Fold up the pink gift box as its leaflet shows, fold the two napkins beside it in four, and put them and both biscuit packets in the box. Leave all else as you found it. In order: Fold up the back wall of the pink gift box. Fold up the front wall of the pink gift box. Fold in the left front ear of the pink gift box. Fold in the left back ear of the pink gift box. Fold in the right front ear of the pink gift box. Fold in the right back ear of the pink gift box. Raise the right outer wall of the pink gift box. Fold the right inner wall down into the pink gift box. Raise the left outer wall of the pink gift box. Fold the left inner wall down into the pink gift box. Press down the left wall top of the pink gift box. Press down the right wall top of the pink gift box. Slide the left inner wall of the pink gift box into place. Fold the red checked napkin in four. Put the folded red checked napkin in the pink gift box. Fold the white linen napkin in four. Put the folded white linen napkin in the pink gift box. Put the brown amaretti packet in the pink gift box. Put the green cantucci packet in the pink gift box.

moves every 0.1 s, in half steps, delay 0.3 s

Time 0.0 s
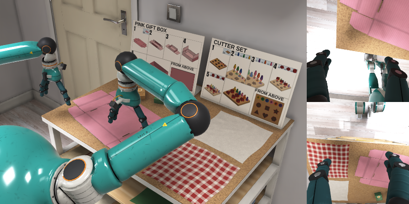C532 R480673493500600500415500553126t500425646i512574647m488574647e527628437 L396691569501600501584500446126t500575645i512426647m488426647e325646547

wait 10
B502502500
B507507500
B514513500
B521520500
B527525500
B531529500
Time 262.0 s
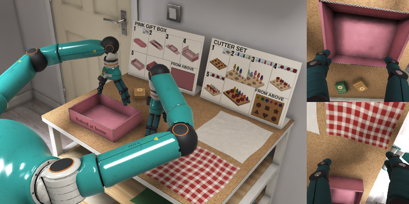C532 R507693513500600502459502409126t500425646i512574647m488574646e521649441 L459691570500600500416500554126t500575645i512426646m488426647e384646562

B518460499
B518460500
B518461500
B518462500
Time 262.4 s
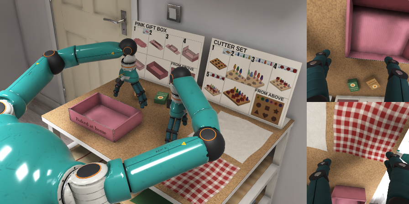C532 R526693508500600502459501409126t500425646i512574647m488574646e538649436 L478691565500600500416500555126t500575645i512426646m488426647e402646557

B517462500
B517463500
B517464500
B516465500
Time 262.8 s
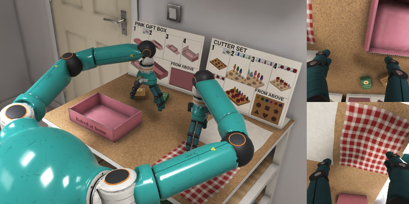C532 R544693504500600502459502409126t500425646i512574647m488574646e557649431 L496691560500600500416500555126t500575645i512426646m488426647e420646552

B515466500
B514468500
B513471500
B513473500
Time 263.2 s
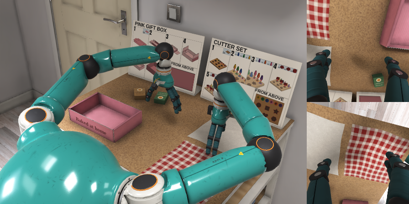C532 R560693499500600502459501409126t500425646i512574647m488574646e574649427 L513691556500600500416500555126t500575645i512426646m488426647e437646548

L498500500 B512475500
B511477500
B509479500
B508482500
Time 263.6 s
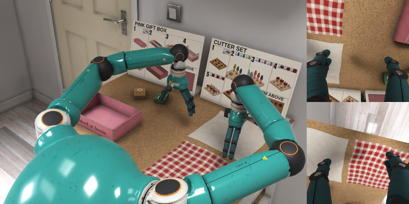C532 R574693495500600502459502409126t500425646i512574647m488574646e588649423 L526691552500600500416500555126t500575645i512426646m488426647e451646544

B507485500
B505488500
B504491500
B503494500
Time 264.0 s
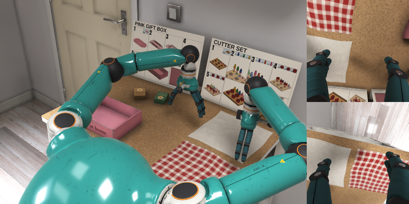C532 R583693493500600502459502409126t500425646i512574647m488574646e597649420 L535691549500600500416500555126t500575645i512426646m488426647e461646541

hold
hold
hold
hold
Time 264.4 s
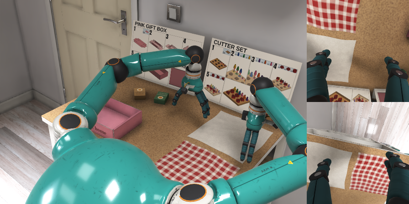C532 R587693492500600502459502409126t500425646i512574647m488574646e602649419 L539691548500600500416500555126t500575645i512426646m488426647e465646540

hold
R498502500500502500500t500503500i500497500m500497500 L499500496500506500500t500497500i500503500m500503500
R494502501t500504501i500497501m500497501 L499500494500512500500t500494502i500504501m500504501
R492502500500504500500t500502500i500497500m500497500 L498500492500514500500t500497500i500503500m500503500
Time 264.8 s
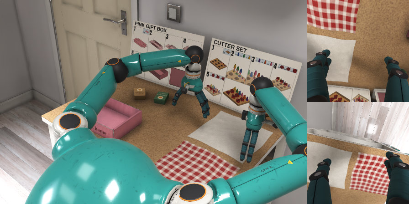C532 R587693492500600502459502409126t500425646i512574647m488574646e602649419 L539691549500600500416500555126t500575645i512426646m488426647e465646540

R492502500t500504500i500496500m500496500 L498502490500514500500t500496501i500503501m500503501
R492504500500504500500t500503499 L498502490500516500500t500488503i500510503m500510503
R492504500500506500500t500503499i500496499m500496499 L498502490500516500500t500497499i500504499m500504499
R492504500t500503500i500496500m500496500 L498502490500518500500i500502499m500502499
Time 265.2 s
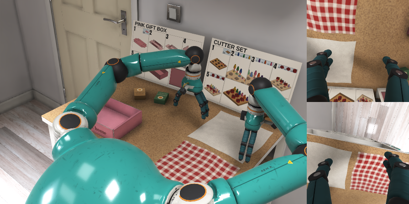C532 R585693492500600502457502410125t500428646i512571647m488570647e602649419 L538691547500600500421500561124t500570646i512430647m488430647e465646540

R492506500498504500500t500503500i500496500m500496500 L498502490500520500500t500502498i500503498m500503498
R490506502498506500500t500503500i500495500m500495500 L498502488498522500500t500499499i500503499m500503499
R490506502500508500500t500507500 L497504486498522500500t500496500i500504500m500504500
R490508500500506500500t500503500i500496500m500495500 L497506486500524500500t500496500i500504500m500504500
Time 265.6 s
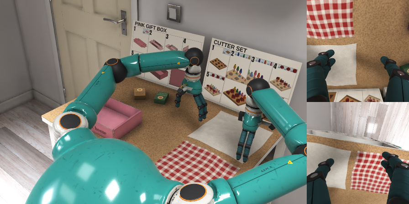C532 R584694492500600502454502411115t500433646i512565647m488565647e602650419 L538691545500600500430500571114t500566646i512435647m488435647e464646541

R489510498500506500500t500506500i500496500m500495500 L497506486500526500500t500492500i500505500m500505500
R488510500500508500500t500507500i500495500m500495500 L497508484500528500500t500497500
R488510500500508500500t500506500i500495500m500495500 L497510484500530500500t500494500i500504500m500504500
R488512500500508500500t500506500i500495500m500495500 L497510484500530500500t500498500i500505500m500505500
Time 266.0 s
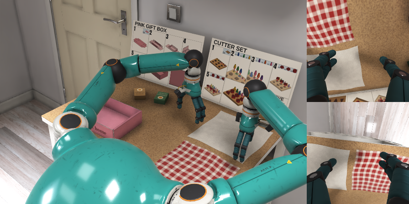C532 R581696492500600501450501414104t500438646i512560647m488559647e602650420 L537692542500600500444500583104t500562646i512441647m488441647e464647541

R488514500498510500500i500495500m500495500 L497512484500532500500t500494500i500505500m500505500
R488514500498510500500t500506500i500495500m500495500 L497514484500534500500t500493500i500505500m500505500
R490514500500508500500i500495500m500495500 L497514484498534500500i500505500m500505500
R490516500500508500500t500501500i500495500m500495500 L497514484498534500500t500494500i500505500m500505500
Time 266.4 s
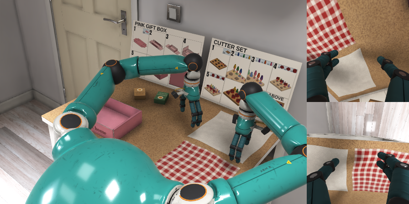C532 R579698492500600501444501417091t500446646i512554647m488553647e602651421 L537694539500600500464500593093t500556646i512446647m488446647e463648541

R490516500500510500500t500504500i500495500m500495500 L496516482500534500500i500505500m500505500
R490516500500508500500t500501500i500495500m500495500 L497516484500534500500t500494500i500505500m500505500
R490516500500506500500t500506500i500495500m500495500 L497516484500534500500t500496500i500505500m500505500
R492518502t500507500i500495500m500495500 L497516484500534500500t500499500i500505500m500505500
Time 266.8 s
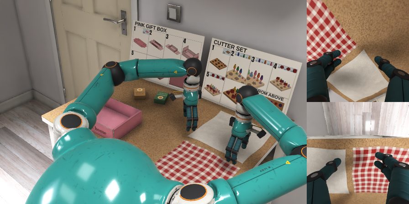C532 R576702492500600500439500421081t500450646i512548647m488548647e601653422 L536698535499600500489500599080t500549646i512452647m488452647e462650542

R492520502i500495500m500495500 L497516484500532500500t500496500i500505500m500505500
R492520500t500507500i500495500m500495500 L497516486498530500500t500498500i500505500m500505500
R494518499t500504500i500495500m500495500 L497516486498530500500t500494500i500505500m500505500
R494520499t500504500i500495500m500495500 L498516488500530498500i500505500m500505500
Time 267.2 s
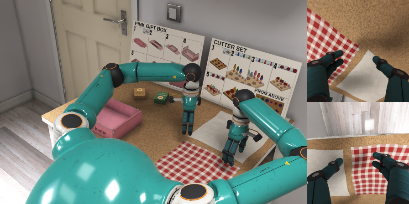C532 R574705492500600500436500423069t500456646i512543647m488542647e601654422 L535701532500600500515500599071t500545646i512457647m488457647e462652542

R494520499t500505500i500495500m500495500 L498516488500528498500t500495500i500505500m500505500
R496518501t500505500i500495500m500495500e500500500 L496516489500524500500t500495500i500505500m500505500
R498516500t500505500i500495500m500495500 L498516488500522500500t500495500i500505500m500505500
R498514500t500505500i500495500m500495500 L498518488500522500500t500495500i500505500m500505500
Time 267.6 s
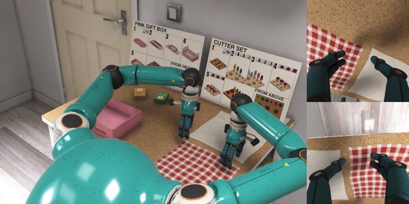C532 R573710492500600500436500423058t500462646i512537647m488536647e601657423 L535705529500600500537500593060t500539646i512463647m488463647e462654543

R500514500t500506500i500495500m500495500 L498518492500520500500t500495500i500505500m500505500
R500514500t500506500i500495500m500495500 L499520494500518500500t500495500i500505500m500505500
R500512500t500502499i500499500m500499500 L499520494500518500500t500494500i500505500m500505500
R500510500t500506498i500495499m500496499 L499520496500516500500t500493498i500505499m500505499
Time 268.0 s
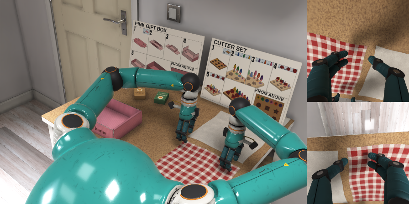C532 R572713492500600500436501423046t500468646i512532647m488531647e601657423 L534708526500600500552500585048t500534646i512469647m488469647e461656543

R500510500t500501500i500497500m500498500 L500520498500514500500t500487497i500510498m500510498
R500510500t500504499i500497499m500497499 L500524500t500499500i500501500m500501500
R500510500t500499500i500499500m500500501 L500528500500504500500t500503501i500498501m500498501
Rt500499500 L500520500
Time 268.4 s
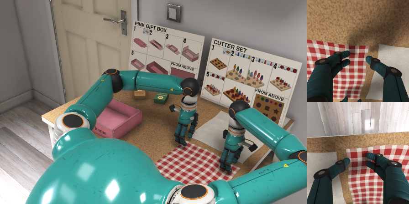C532 R572716492500600500436500423036t500474645i512527646m488527646e602659423 L534713526500600500562500578035t500526645i512475646m488475646e461658543

Rt500498501
hold
hold
hold
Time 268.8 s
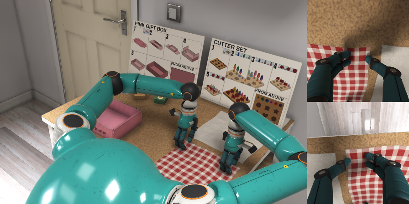C532 R572717492500600500436500423036t500473645i512526646m488527647e602660423 L534717526500600500565500576036t500527645i512474647m488474647e461661543

hold
R498498498
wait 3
R500504500 L500502500
R500510498 L498508498
R500516498 L498514498
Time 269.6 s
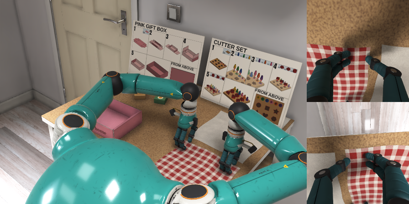C532 R572717492500600500436501423036t500473646i512526646m488527647e602660423 L534717526500600500565500576036t500527645i512474647m488474647e461661543

R500516498 L498514498
R500516498 Li500499500m500499500
R500514498i500501501
R500512500 L500512500
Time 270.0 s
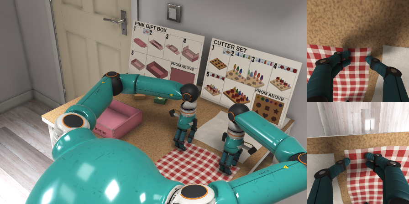C532 R572718492500600501436501423036t500472646i512525646m488526647e602660423 L534718525500600500565499576035t500527645i512475646m488475646e461662543

R500510500t500501500 L500510500i500498501m500498501
R500508500498500500500 L500508500
Li500497501m500498501
Rt500502500i500502501 Lm500497501
Lt500499501
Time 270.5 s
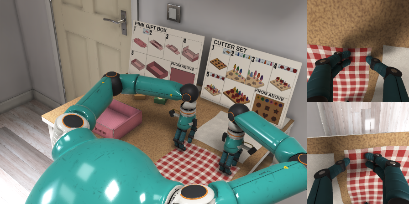C532 R572718492500600501436501423036t500472646i512525646m488526647e602660423 L534718525500600501565499576036t500528645i512475646m488475646e461662543

hold
R500508498 Li500497501
L498508498
R498508498t500506500i500495500m500495500 Lt500494500i500504501m500504501
R497506496 L497508496i500505500m500505500
R495508495t500501500i500495500m500494500 L495508495t500496499i500505500m500505500
R495508495i500494500m500494500 L495508495t500500499i500506499m500506499
R495508493t500500499i500494500m500494500 L495508495i500506500m500506500
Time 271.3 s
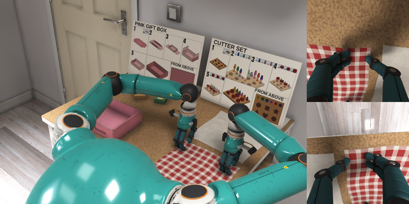C532 R572718492500600501436501423036t500473646i512525647m488526647e602660423 L534718525501600501565499576035t500527646i512475647m488475647e461662543

R495506493i500495500m500494500 L495506495i500505500m500505500
Ri500494500m500494500 L495506495t500499500i500505500m500505500
R497506496t500501500i500495500m500495500 L497506496i500505500m500505500
R497508496i500495500m500495500 L497508496i500505500m500505500
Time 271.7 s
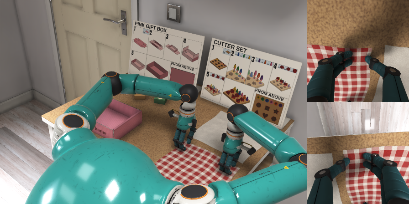C532 R571718491501600501436501423031t500472646i512519647m488519647e602660422 L533718524500600501565499576029t500526646i512480647m488480647e460662544

R497506496i500495500m500495500 L495508497i500505500m500505500
R497506496i500495500m500494500 L495508497i500505500m500505500
R497508496i500495500m500494500 L495506497i500505500m500505500
R497508495i500494500m500494500 L495508497i500506500m500506500
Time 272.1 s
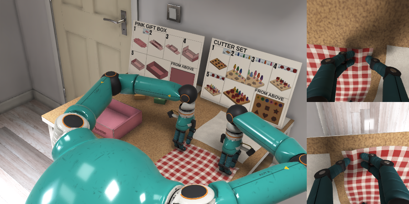C532 R570718490500600500436500423024t500472646i512514647m488514647e602660422 L532718523500600501565499576026t500527646i512485647m488485647e460662544

R497506496i500494500m500494500 L497508496i500506500m500506500
R498506498i500494500m500494500 L497506496i500506500m500506500
R500508500i500494500m500494500 Lt500499500i500506500m500506500
Rt500502499i500498499m500498499 Li500506500m500506500
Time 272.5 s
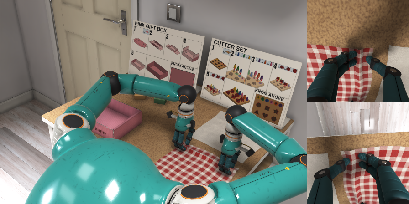C532 R569718489500600500436501423020t500472646i512508647m488508647e602660421 L532718522501600501565499576021t500528646i512490647m488490647e459662544

R502506502t500513497i500491496m500491496 Lt500498499i500502499m500502499
Rt500522492i500485491m500484491 L503508504t500487496i500509495m500509495
Rt500526489i500481489m500481489 Lt500477492i500516491m500516491
Rt500519491i500485492m500485492 Lt500474489i500520489m500519489
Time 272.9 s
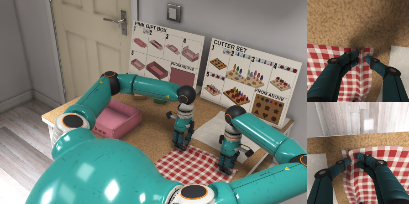C532 R569718488500600500436500423014t500473646i512504647m488504647e602660421 L531718521500600500565500576015t500527646i512495647m488495647e459661544

R500500500 Li500515492m500515492
hold
Rt500518492m500487493 Lt500481491i500515492
Ri500486492
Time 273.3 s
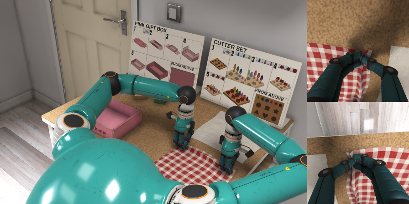C532 R569719488500600500436500423000t500486642i512496643m488495643e602661421 L531719522500600500565500576000t500516643i512502644m488502643e459662544

Rm500487492 Li500515492
Rt500519491i500485492m500486492
R500496498 L500496500
R499488496498502500500 L500488498498500500500
R497484495 L497482496
R495482493498500502500 L495480495m500513493
R492480491498500502500 L493480493498500502500t500480491i500515491
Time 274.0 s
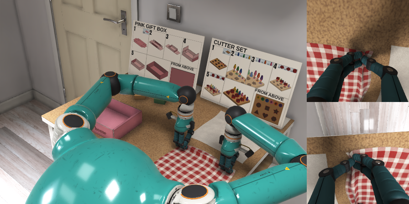C532 R569718488500600500436500423000t500485643i512495644m488494644e602660421 L531718522500600500565500576000t500516643i512502644m488504643e459662544

R492478491 L491478494
R490476490498500502500 L490476492i500516491m500514492
R487474486496502503500 L487474488
R484472483496502503500 L485472485498500502500
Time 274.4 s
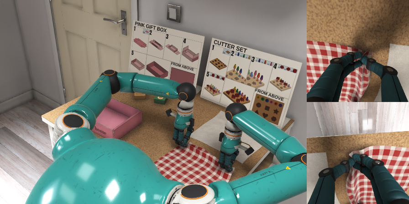C532 R568714487499600499435499424000t500485643i512495644m488494644e602659421 L530714520500600499565501576000t500516643i512502644m488504643e459660544

R484472481 L482472483
R479472478496500503500 L480472480498500502500
R475472474 L475474476498500502500
R472474471496502503500 L472476473498500502500
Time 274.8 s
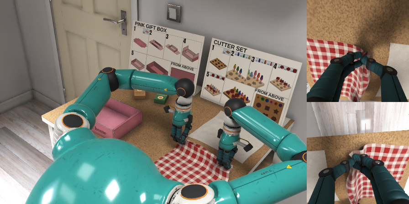C532 R565709484497600497435496424000t500485643i512495644m488494644e603656420 L528709518499600499565502576000t500516643i512502644m488504644e458657544

R469478467495502503500 L469478469496502503500
R464484464495502505500e502482489 L467482468
R464488460e502484489 L464488464496500503500
R461494459496500503500 L464496462496500503500
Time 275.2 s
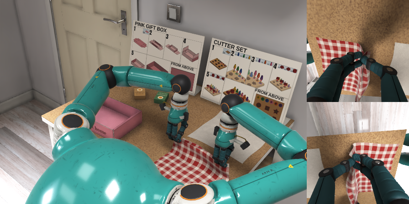C532 R560703478496600496435494425000t500485643i512495644m488494644e603653418 L523703513498600498565503575000t500516643i512502644m488504644e456654544

R462502461495500505500 L464502464
R464508462495502505500 L467508466496500503500
R464516464495502503500 L467514466e494498499
R467520466495502503500 L469520467496502503500
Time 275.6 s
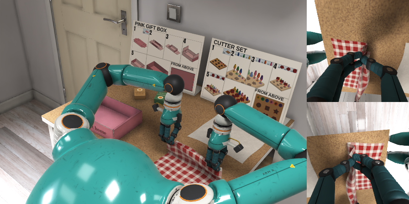C532 R552700470494600493434491425000t500485643i512495644m488494644e603651417 L515700505496600496566506575000t500516643i512502644m488504644e453653545

R469522469497500505500 L472524471
R475526474497500505500 L475528476498500502500
R479528478496502503500 L480528480498500502500
R482528479496502503500 L482528481
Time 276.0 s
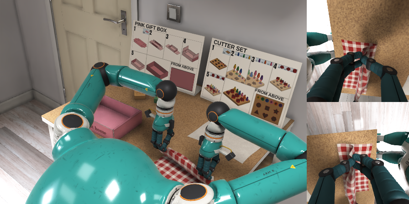C532 R544703462491599490434487426000t500485643i512495644m488494644e603652416 L508703497495600494567508574000t500516643i512502644m488505644e451653545

R484526483496500503500 L485526485498500502500
R487524486 L487524488498500502500
R490524490498500502500 L490522490
R492522491 L490520492498500500500
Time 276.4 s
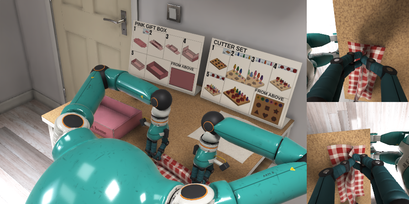C532 R539709457489599488434484427000t500485643i512495644m488494643e604655416 L504709493494600493567509574000t500516643i512502644m488505644e451656546

R495520493498500502500 L493520493
R495518493 L495518495498500500500
R495516495498502500500 L495516495
R497510496 L496512499
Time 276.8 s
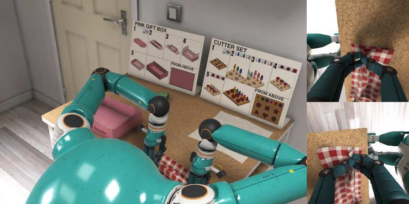C532 R537714454488598487434482427000t500485643i512495644m488494643e604658417 L501714490493599492567511574000t500516643i512502644m488505644e451659546

R500506498
L500500500
L500500500500500502500
hold
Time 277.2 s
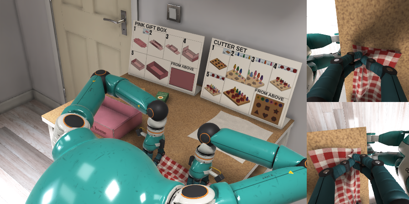C532 R536717453487598486434481428000t500485643i512495644m488493643e604660417 L500717489492599491567512573000t500515643i512502644m488505644e450661546

hold
hold
hold
hold
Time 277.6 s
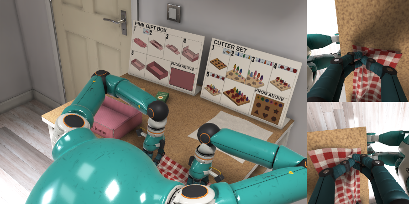C532 R536717453487598486434481428000t500485643i512495644m488493643e604661417 L500717489492599491567512573000t500515643i512502644m488505644e451661546

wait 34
R499500496t500519491i500487492m500489493 L500498498t500481491i500515492m500513493
R499498496t500511496i500499497m500501498 Lt500489496i500503497m500501498
R499498496t500498501i500517502m500519503 L500496498t500501500i500485501m500483502
R499498496t500491502i500526502m500528503 L497496496t500508502i500477502m500478502
Rt500488503i500526503m500527503 Lt500511503i500476502m500476502
R498498498t500492502i500516501m500516501 L498500498
L497500496t500503501i500493501
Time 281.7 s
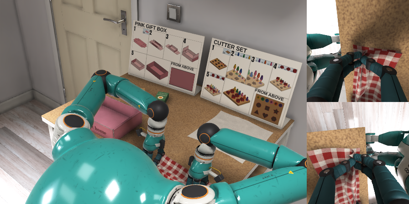C532 R535716453487598486434480428000t500487643i512499644m488499644e604660417 L500717489492599491567512573000t500514643i512500644m488500644e451661546

R498500498i500501500m500501500 L497500496
R497500496e502492498 L497500496
R497500496
R498500498 L498500498
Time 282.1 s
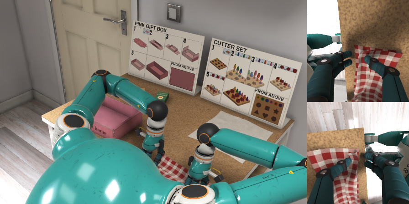C532 R535716452487598486433480428030t500476645i512523646m488523646e604660417 L500717488492599491567512573030t500524646i512477646m488478646e451661546

R496500499 L498500498
hold
L500500498
hold
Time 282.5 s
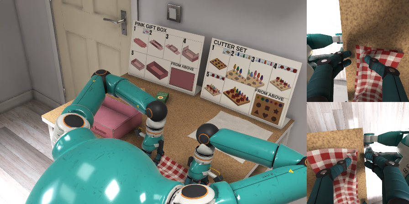C532 R535716452487598486433480428030t500476646i512523646m488523646e604659417 L499717488492599491567512573031t500524646i512477647m488476646e451661546

hold
R500490500 L500492500
R500480500 L500482500
R502482500 L500482502
R504490501t500501500 L503488504t500499499i500501499
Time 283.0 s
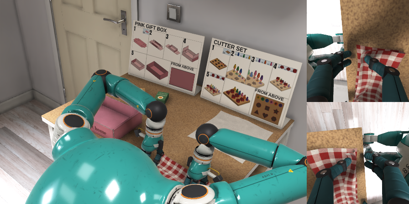C532 R534716451487598486434480428030t500476646i512523646m488523646e604659417 L499717487492599491567512573031t500524646i512477647m488476646e451661546

R510496508504500497500t500504499i500497500m500497500 L507494507t500499500i500501500m500501501
R517500515505500495500t500502500i500499500m500498500 L515498513502500498500t500499500i500502500m500502500
R529500523505500495500t500503499i500498499m500498499 L523500524t500497499i500502499
R537500531505500495500t500499500i500499500m500499500 L531500531t500498500i500502500m500502500
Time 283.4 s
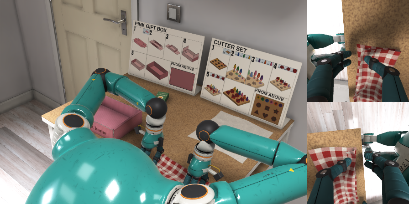C532 R534713451487598486433480428030t500476646i512523646m488523646e604657417 L499713488492599491567512573030t500524646i512477647m488476646e451659546

R542502536505500495500t500500501 L536500536502500500500t500497499i500502499m500503499
R542502536505500495500t500499501i500501501m500501501 L538500537t500499500i500501500m500502500e508494498
R537502533505500495500t500503500i500498500m500498500 L533500532502500498500t500497500i500502500m500502500
R532502528505500495500t500501500i500499500m500499500 L525502526t500501501i500499501m500499501
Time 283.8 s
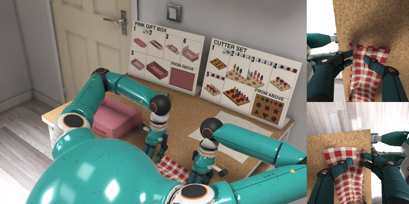C532 R540713456490599489433486427025t500479645i512521646m488521646e604657416 L504713492493599492567511573026t500522645i512479646m488478646e451659546

R522508520 L518508519i500500501m500500501
R515514515 L513514516
R511516512 L511516512m500501500
R510516510 L510514508
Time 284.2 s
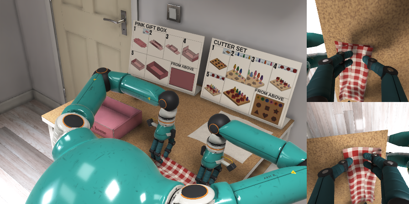C532 R548713464494600493433490427024t500480646i512520647m488520647e604657415 L511713499493600493567510574023t500520645i512480646m488480647e452659545

L505508505
R500504502 L500504502
hold
R500500500 L500500500
